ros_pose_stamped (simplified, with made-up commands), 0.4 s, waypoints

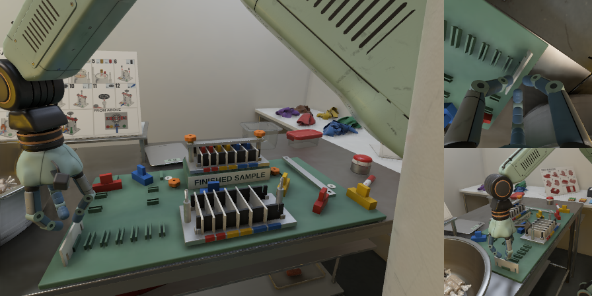R 386 408 942, 0 -1 -100, 12 99 -1, 20, tips 0 -18 147, 15 9 147, -16 9 146. Base. Camera -62 267 1225, 86 -36 -35, -38 -92 2
pose: {position: {x: 0.3858, y: 0.4078, z: 0.9418}, orientation: {x: 0.063, y: 0.998, z: -0.006, w: 0.003}}
gripper: {position: 0.0195}
thumb: {thumb_x: 0.0000, thumb_y: -0.0180, thumb_z: 0.1470}
index: {index_x: 0.0151, index_y: 0.0087, index_z: 0.1466}
middle: {middle_x: -0.0155, middle_y: 0.0087, middle_z: 0.1463}
base: {forward: 0.0000, left: 0.0000, turn_left: 0.000}

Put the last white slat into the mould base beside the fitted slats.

pose: {position: {x: 0.3855, y: 0.4084, z: 0.9125}, orientation: {x: 0.062, y: 0.998, z: -0.003, w: 0.004}}
gripper: {position: 0.0197}
index: {index_x: 0.0148, index_y: 0.0086, index_z: 0.1459}
middle: {middle_x: -0.0148, middle_y: 0.0084, middle_z: 0.1463}
base: {forward: -0.0001, left: -0.0002, turn_left: 0.000}
